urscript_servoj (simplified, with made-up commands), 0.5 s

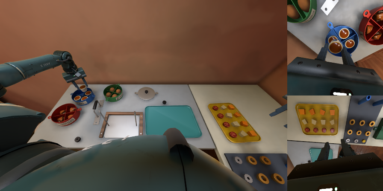R joints 72 79 -63 103 -91 99 80, 406 -432 236, 0 0 -100, -84 -55 0, 37. L joints 74 72 -86 69 -91 78 50, 453 552 112, 0 0 -100, -80 60 0, 42. Torso joints 488. Base. Head 16 49. Camera 104 21 563, 64 18 -75, 27 -96 0
right: servoj([1.2509, 1.3823, -1.1081, 1.8014, -1.5942, 1.7246, 1.3975])
right: rq_move(169)
left: servoj([1.2941, 1.2511, -1.5009, 1.1999, -1.5808, 1.3640, 0.8719])
left: rq_move(157)
set_torso([0.488])
set_base([0.000, 0.000, 0.0000])
set_head([0.2709, 0.8513])

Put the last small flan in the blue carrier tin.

right: servoj([1.2503, 1.3830, -1.1084, 1.8022, -1.5943, 1.7241, 1.3976])
left: servoj([1.2718, 1.1762, -1.4869, 0.9049, -1.5448, 1.3496, 0.6703])
left: rq_move(159)
set_base([0.000, 0.000, 0.0001])
